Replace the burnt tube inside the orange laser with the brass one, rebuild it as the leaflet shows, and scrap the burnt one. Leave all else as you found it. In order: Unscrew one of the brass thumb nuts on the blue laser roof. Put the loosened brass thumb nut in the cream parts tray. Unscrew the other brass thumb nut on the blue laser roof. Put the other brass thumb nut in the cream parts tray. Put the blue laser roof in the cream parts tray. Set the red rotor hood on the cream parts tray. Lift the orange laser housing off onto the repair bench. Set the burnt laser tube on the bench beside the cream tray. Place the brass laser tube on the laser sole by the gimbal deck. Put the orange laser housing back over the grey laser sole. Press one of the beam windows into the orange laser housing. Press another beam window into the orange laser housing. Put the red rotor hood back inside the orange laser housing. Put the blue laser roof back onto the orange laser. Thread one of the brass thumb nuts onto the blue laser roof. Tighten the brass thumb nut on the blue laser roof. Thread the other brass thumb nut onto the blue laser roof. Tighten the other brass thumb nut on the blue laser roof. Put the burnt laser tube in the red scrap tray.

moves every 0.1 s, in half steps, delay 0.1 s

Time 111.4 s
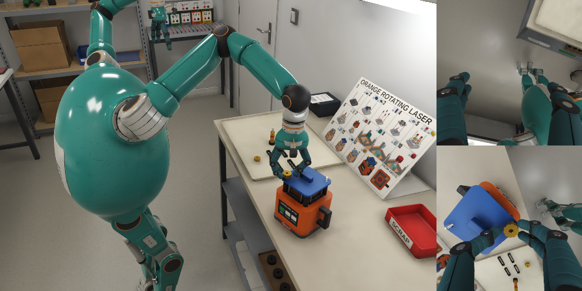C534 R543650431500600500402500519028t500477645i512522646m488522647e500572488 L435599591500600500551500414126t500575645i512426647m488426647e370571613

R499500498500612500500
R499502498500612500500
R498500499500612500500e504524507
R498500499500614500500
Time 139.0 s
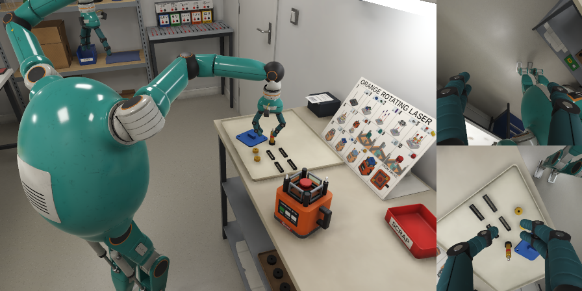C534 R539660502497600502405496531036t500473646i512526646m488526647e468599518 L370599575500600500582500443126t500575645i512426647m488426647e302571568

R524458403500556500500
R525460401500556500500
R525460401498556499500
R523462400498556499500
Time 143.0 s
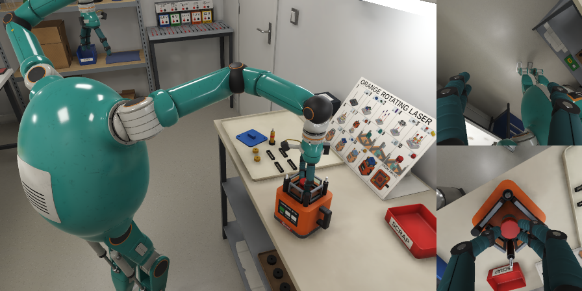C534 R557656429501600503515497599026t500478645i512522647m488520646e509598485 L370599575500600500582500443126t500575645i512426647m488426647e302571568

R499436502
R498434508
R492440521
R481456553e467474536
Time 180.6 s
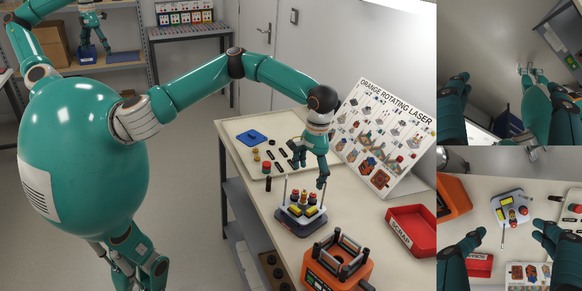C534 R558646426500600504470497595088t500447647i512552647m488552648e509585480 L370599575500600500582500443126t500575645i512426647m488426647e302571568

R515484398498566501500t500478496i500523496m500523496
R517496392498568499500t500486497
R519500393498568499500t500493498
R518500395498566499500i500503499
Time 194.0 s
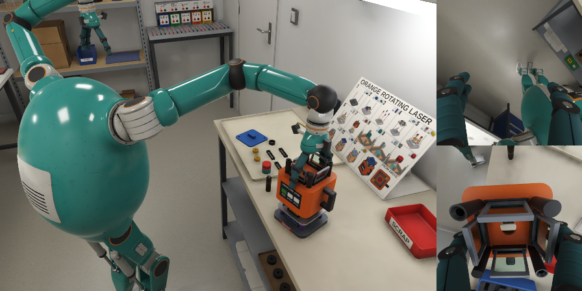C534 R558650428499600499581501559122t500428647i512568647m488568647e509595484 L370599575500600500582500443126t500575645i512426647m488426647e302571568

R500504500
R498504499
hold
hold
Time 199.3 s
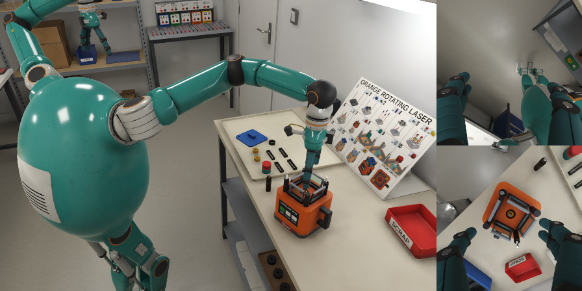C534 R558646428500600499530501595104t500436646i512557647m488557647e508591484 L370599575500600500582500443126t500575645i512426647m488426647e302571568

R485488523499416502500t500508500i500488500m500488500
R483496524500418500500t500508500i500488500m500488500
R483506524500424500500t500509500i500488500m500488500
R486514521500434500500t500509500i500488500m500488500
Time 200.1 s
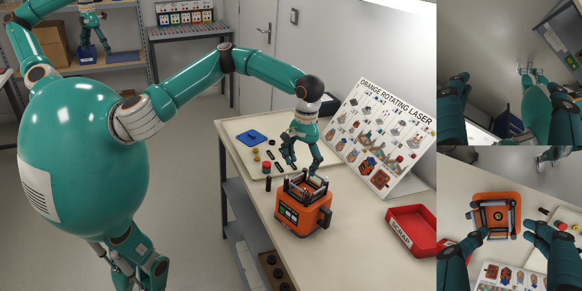C534 R552647436500600499440500580056t500457646i512529647m488530647e502585490 L370599575500600500582500443126t500575645i512426647m488426647e302571568

Rt500512500i500493500m500493500
Rt500513500i500495500m500494500
Rt500513500i500496500m500496500
Rt500513500
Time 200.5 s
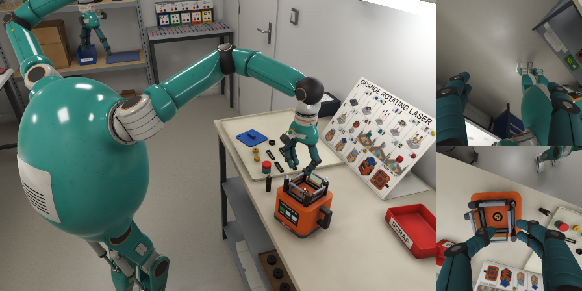C534 R552648436500600499441500581032t500470646i512519647m488519647e502585490 L370599575500600500582500443126t500575645i512426647m488426647e302571568

Rt500507497i500493498m500493498
Rt500504500i500499500m500499500
Rt500507498i500495499m500495499
Rt500502501i500502501m500502501
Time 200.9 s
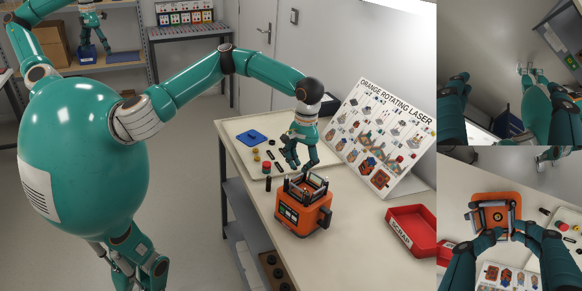C534 R552648436500600499441500581015t500481645i512514646m488514646e502585490 L370599575500600500582500443126t500575645i512426647m488426647e302571568

hold
Rt500498501
hold
R500506500
R499516502
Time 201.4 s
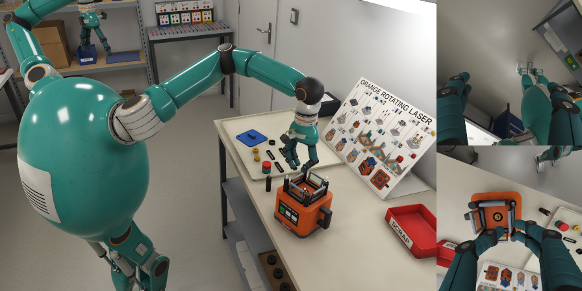C534 R552648436500600499441500581015t500483645i512515647m488516647e502585490 L370599575500600500582500443126t500575645i512426647m488426647e302571568

R499526502
R502532501
R502532501
R500526500
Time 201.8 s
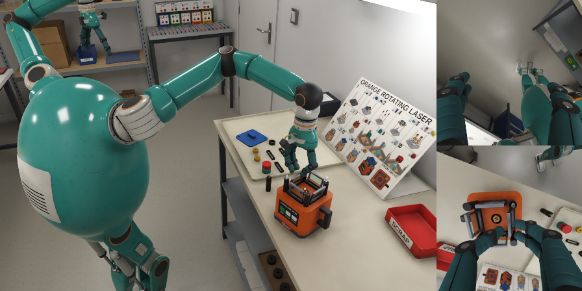C534 R552653436500600499441500581015t500483646i512516647m488516647e503588491 L370599575500600500582500443126t500575645i512426647m488426647e302571568

R499516502502500499500
hold
R500500500500500500500
Rt500501500i500499500m500499500
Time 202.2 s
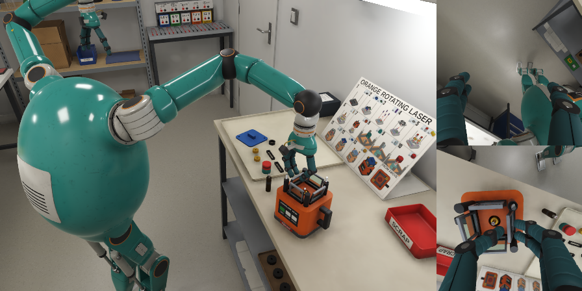C534 R552656436500600500441500581015t500483646i512516647m488516647e503589491 L370599575500600500582500443126t500575645i512426647m488426647e302571568

Rt500505500i500495500m500494500
hold
Rt500505500i500495500m500494500
Rt500505500i500495500m500494500
Rt500505500i500495500m500494500
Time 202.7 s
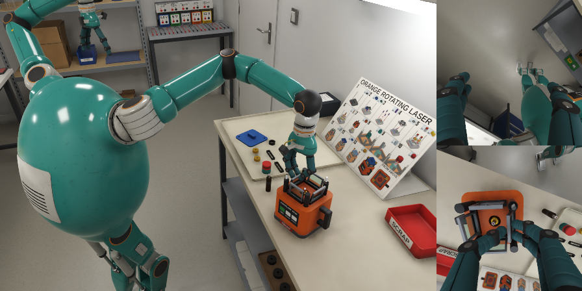C534 R552656436500600500441500581006t500488646i512511647m488511647e503589491 L370599575500600500582500443126t500575645i512426647m488426647e302571568

Rt500500499i500495500m500499500
Rt500503498i500498499m500497498
Rt500507497i500496498m500494497
Rt500509497i500496497
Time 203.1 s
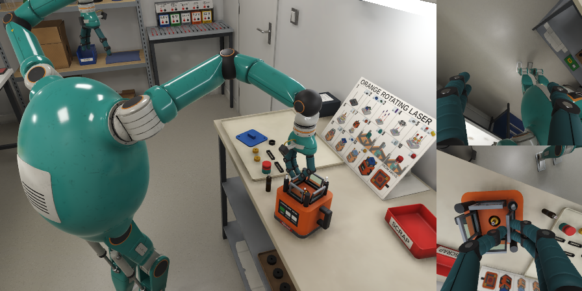C534 R552656436500600500441500581004t500488646i512509647m488509647e503589491 L370599575500600500582500443126t500575645i512426647m488426647e302571568

hold
R498500501t500507497i500495498
R496500505
R496500507
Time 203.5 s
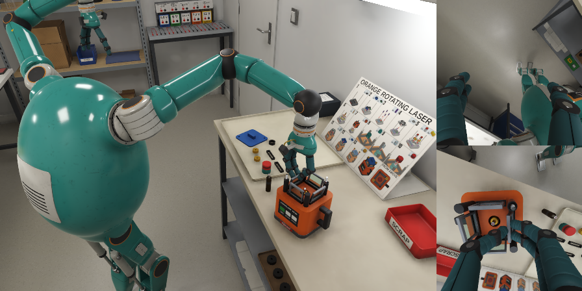C534 R552656436500600500441500581002t500490646i512509647m488509647e503589491 L370599575500600500582500443126t500575645i512426647m488426647e302571568

R493500508
Rt500503499i500498499m500497499
Rt500499500i500500499m500500499
R500500500t500498500i500502500m500502500
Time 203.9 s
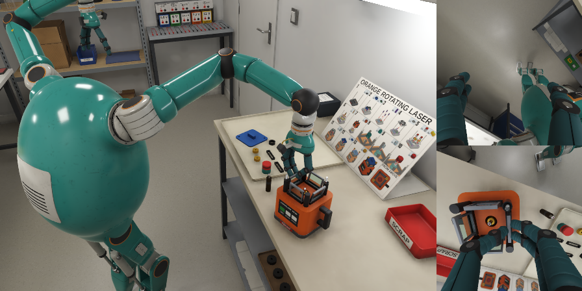C534 R551656438500600500441500581002t500490645i512510647m488509647e502589492 L370599575500600500582500443126t500575645i512426647m488426647e302571568

Rt500497500i500503500m500503500
Rt500496500i500504500m500504500
Rt500494500i500505500m500506500
Rt500496500
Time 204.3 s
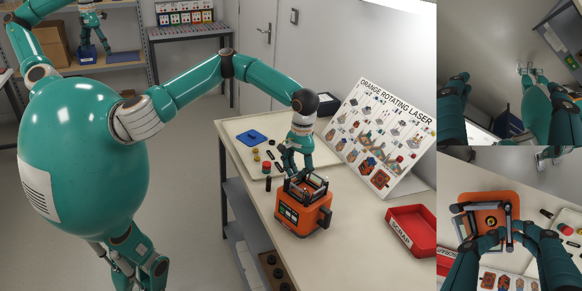C534 R551656438500600500441500581009t500486645i512513647m488512647e502589492 L370599575500600500582500443126t500575645i512426647m488426647e302571568

hold
hold
Rm500500499
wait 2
R500488500
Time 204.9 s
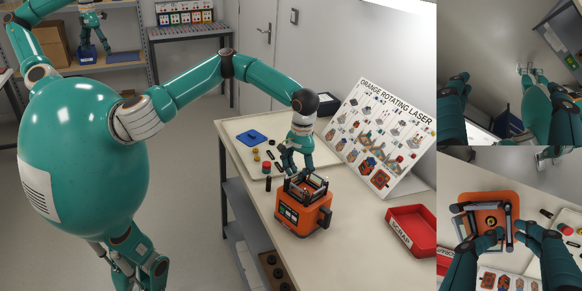C534 R551656438500600500441500581016t500483645i512516647m488516646e502589492 L370599575500600500582500443126t500575645i512426647m488426647e302571568

R500472500
R500456500
R503448497
R514452479
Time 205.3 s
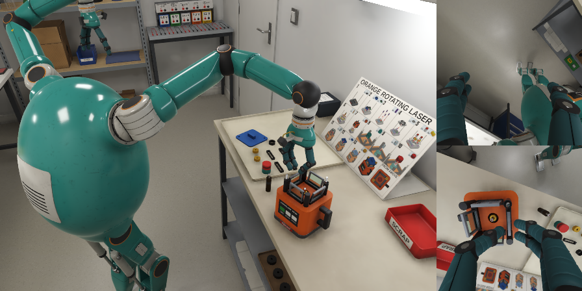C534 R551649438500600500441500581016t500483645i512516647m488516646e501587492 L370599575500600500582500443126t500575645i512426647m488426647e302571568

R528466460
R541482443
R548496435
R541508443
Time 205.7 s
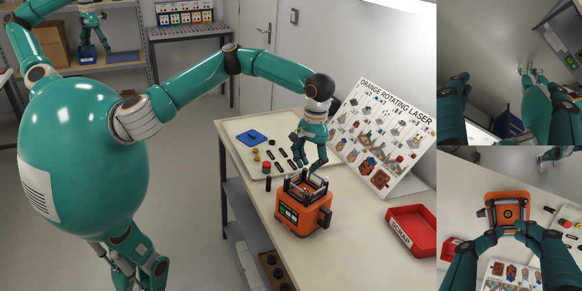C534 R558643428500600500441500581016t500483645i512516647m488516646e506583484 L370599575500600500582500443126t500575645i512426647m488426647e302571568

R531516459
R517520478
R506520493
R500514500
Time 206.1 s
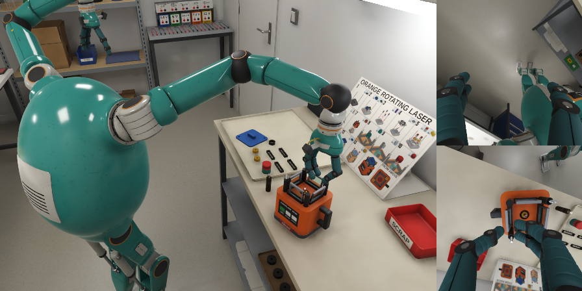C534 R563646421500600500441500581016t500483645i512516647m488516646e512586474 L370599575500600500582500443126t500575645i512426647m488426647e302571568

hold
R500500500
hold
R500502500
R500510500
R502520499
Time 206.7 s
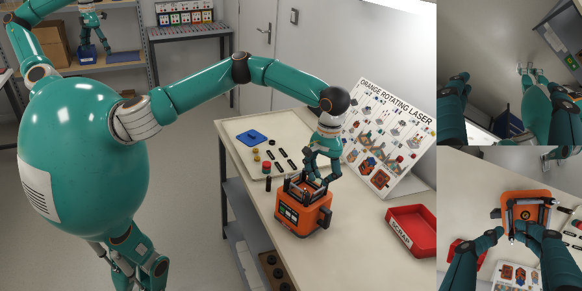C534 R563648421500600500441500581016t500483645i512516647m488516646e512587474 L370599575500600500582500443126t500575645i512426647m488426647e302571568

R502530499
R503534497
R503528497
R501520498
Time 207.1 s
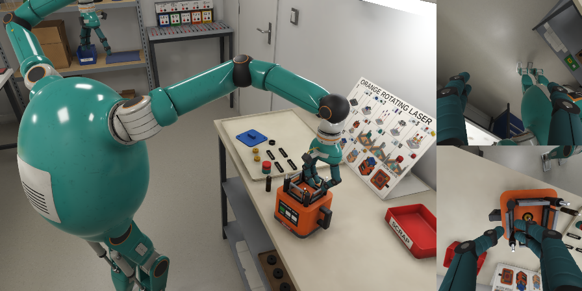C534 R564653420500600500441500581016t500483645i512516647m488516646e513589474 L370599575500600500582500443126t500575645i512426647m488426647e302571568

R500512500
hold
hold
Rt500504500i500495500m500497500
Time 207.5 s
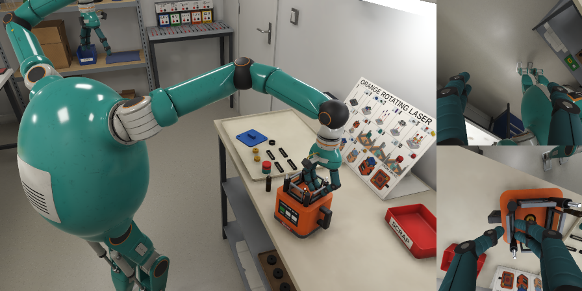C534 R564656420500600500441500581016t500483645i512516647m488516646e513591474 L370599575500600500582500443126t500575645i512426647m488426647e302571568

Rt500505500i500494500m500496500
hold
Rt500505500i500494499m500496500
Rt500505500i500494500m500496500
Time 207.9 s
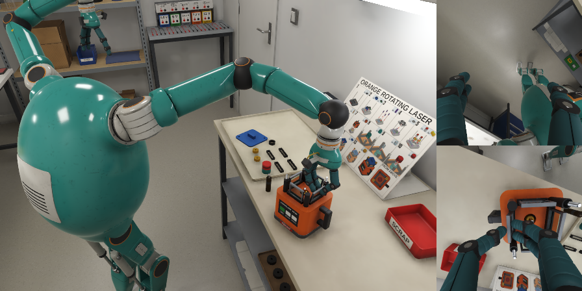C534 R564656420500600500441500581007t500488645i512511647m488513646e513591474 L370599575500600500582500443126t500575645i512426647m488426647e302571568

Rt500505500m500496500
Rt500499500i500500499m500496501
Ri500500499m500498500
Rt500505498i500495498m500498499
